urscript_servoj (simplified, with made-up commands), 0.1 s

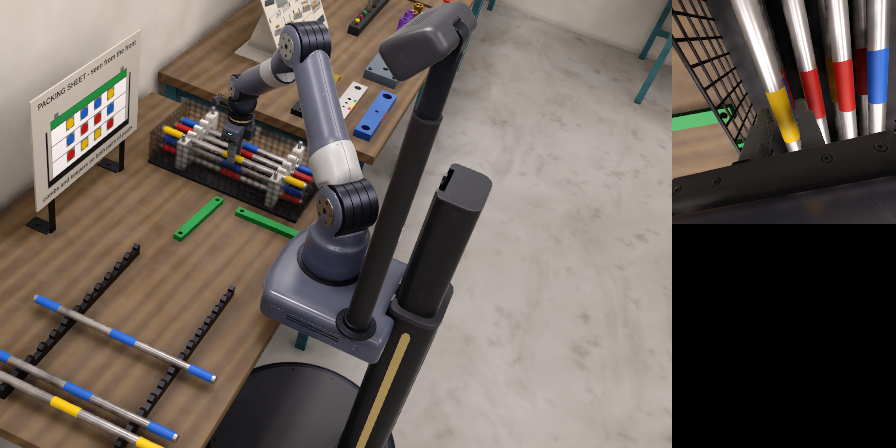R joints 36 54 79 0 47 -38, 466 -298 895, 0 0 -100, 2 -100 0, 27. Torso joints 573. Base. Camera -186 1260 2137, 16 -75 -64, -91 -36 21
servoj([0.6353, 0.9360, 1.3764, 0.0030, 0.8280, -0.6584])
rq_move(192)
set_torso([0.573])
set_base([0.000, 0.000, 0.0000])

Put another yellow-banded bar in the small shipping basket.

servoj([0.6357, 0.9362, 1.3767, 0.0044, 0.8279, -0.6597])
rq_move(176)
